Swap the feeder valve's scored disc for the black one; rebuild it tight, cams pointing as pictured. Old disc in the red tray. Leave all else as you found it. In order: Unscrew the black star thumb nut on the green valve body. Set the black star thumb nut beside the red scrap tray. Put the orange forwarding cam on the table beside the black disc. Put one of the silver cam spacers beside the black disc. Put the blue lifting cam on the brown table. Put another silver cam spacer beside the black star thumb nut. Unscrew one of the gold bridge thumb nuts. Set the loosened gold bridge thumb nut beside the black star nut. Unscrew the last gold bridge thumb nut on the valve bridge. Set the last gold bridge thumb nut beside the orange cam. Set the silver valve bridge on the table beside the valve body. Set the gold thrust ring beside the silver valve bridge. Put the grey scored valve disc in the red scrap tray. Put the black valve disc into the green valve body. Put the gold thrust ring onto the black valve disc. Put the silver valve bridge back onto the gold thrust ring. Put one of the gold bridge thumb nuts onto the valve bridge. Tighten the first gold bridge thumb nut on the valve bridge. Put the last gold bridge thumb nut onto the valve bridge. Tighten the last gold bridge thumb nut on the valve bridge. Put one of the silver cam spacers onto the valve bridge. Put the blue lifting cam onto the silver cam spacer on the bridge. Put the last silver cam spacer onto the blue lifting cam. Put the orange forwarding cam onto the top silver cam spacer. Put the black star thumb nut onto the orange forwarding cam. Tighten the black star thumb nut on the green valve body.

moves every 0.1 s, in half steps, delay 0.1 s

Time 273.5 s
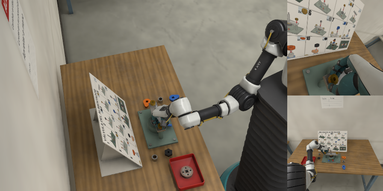C548 R505859531501600500437501577018t515530624i524562625m506564625r490541557l479540552e595824540

R504494501500604500500
R504494501500588500500t505529489r500502499l500501499
R504494501502552500500
R504494501502522500500
hold
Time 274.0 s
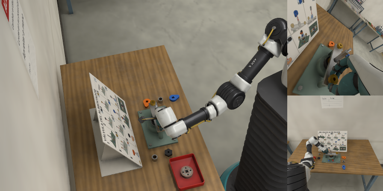C548 R505859531501600501492499600018t516530624i524562625m506563625r490543556l478542551e582812534

Rt503528489i498486495m499487494
hold
Rt501514496i499493498m500494498
R504496499498498500500t499500500i499500500m501500500
R504496499498482500500t500498500i499502500m500502500
R502496500500452500500t500496500i499504500m500504500
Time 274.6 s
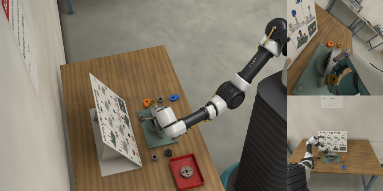C548 R505859531501600500489500599022t516527625i524564626m506564625r490543556l478542551e583813535

R502498500500422500500t500493500i500509500m500509500r500499502l500499501
R504498499500402500500t499493500i500509500m500508500r500496504l501497503
R504498499500390502500t499496500i500505500m500505500r500499505l500499504
R504496497500386502500t499499500r500499503l500499503
R502496500500386502500r500501505l500499506
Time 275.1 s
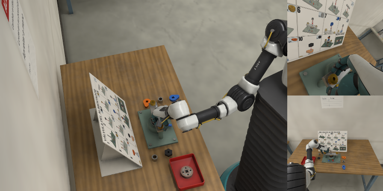C548 R505859531501600500420500559037t516520624i524572626m506572625r490541560l478540554e599828544

R502496500500388500500
R502496500500386500500
R502496498498386500500r500500502
R502496498498386500500
R502496498498386500500r500499501
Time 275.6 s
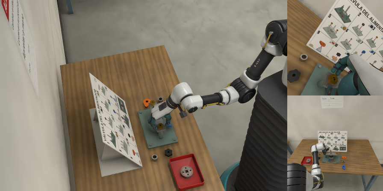C548 R505859531500600501406501466037t515521625i524572626m506572625r490541565l478539559e600833564

R502496498498386500500r500499501
R502496498498386498500
R502496500498388498500
R500494500498386498500
R500494500498392498500
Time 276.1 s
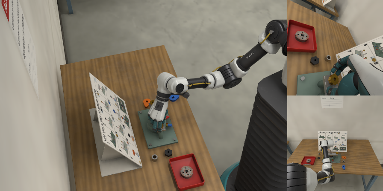C548 R505859531499600501476501403037t515521625i524572626m506572625r490540566l478539559e584823576

R502494498498406498500
R504494497500430498500t500512500i500488500m500489500
R504494497500466498500
Rt500504500i500497500m500498500
Rt500508498i499498499m500499499r500500499l501501499
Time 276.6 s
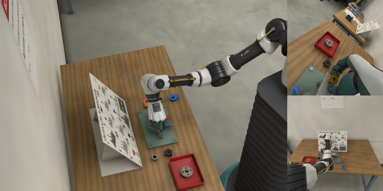C548 R505859531500600500524500403022t515527625i524564626m506564625r490540566l478539559e573814569

R504496499500516500500t502520493i498493496m500495496r500500497l501501498
R504496499500546500500t503530488i498486495m499487495l501501497
R504496497500576500500r500500497
R504496497500598500500t504528488i498485495m499488495r500500497l500500498
R504496497500610502500t504528489i498484495m500488495r500500497l500500498
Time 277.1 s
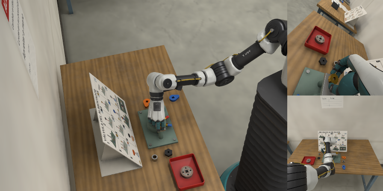C548 R505859532501600500480501402018t514531624i524564625m505563624r490540562l479540556e583822576

R503494495500616502500r500500497l500500498
R501494496500616502500r500500497l500501498
R502496498500616502500
R502494498500616502500r500501498l500501498
R502494498500616502500
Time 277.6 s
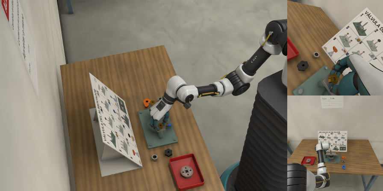C548 R505859531501600500407501463018t514531624i524563625m506563624r490540558l478541553e599832565

R502494498500614502500
R502494498502614502500t506528488r499501498l500501498
R502494498502616500500
R502494500502616500500
R502494500502616502500r500502499
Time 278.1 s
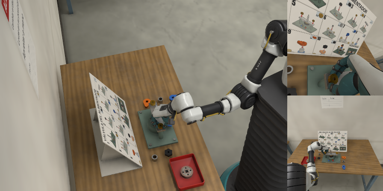C548 R505859531501600499418501557018t515531624i524564625m506563624r490542556l478542551e599828544

R502494500502614502500
R500494500502608500500
R502494500500594500500
R502494502500568500500
R502494502500534500500
